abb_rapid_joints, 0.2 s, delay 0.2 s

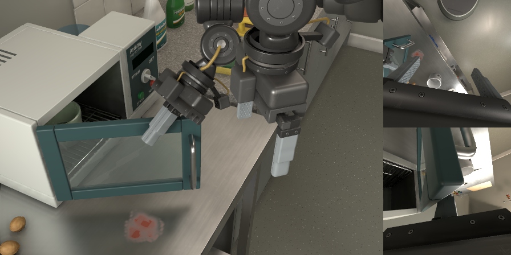R joints 74 51 -65 127 -71 -39 132, 575 -239 235, 71 25 -65, -33 94 0, 0. L joints 148 -12 -131 94 -27 52 -155, 455 -43 374, 0 0 -100, 0 100 0, 110. Torso joints 848. Camera 675 359 779, -22 -72 -65, -96 29 0
T_ROB_R: MoveAbsJ [73.5,51.4,-64.9,127.1,-71.1,-38.6,131.5], vmax, fine, tool0;
T_ROB_R: g_MoveTo 0.0;
T_ROB_L: MoveAbsJ [147.9,-12.1,-131.3,94.2,-27.4,52.2,-154.6], vmax, fine, tool0;
T_ROB_L: g_MoveTo 110.0;
Set_torso [848.0];

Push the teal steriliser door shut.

T_ROB_R: MoveAbsJ [70.3,63.9,-61.7,127.2,-68.4,-35.5,129.2], vmax, fine, tool0;
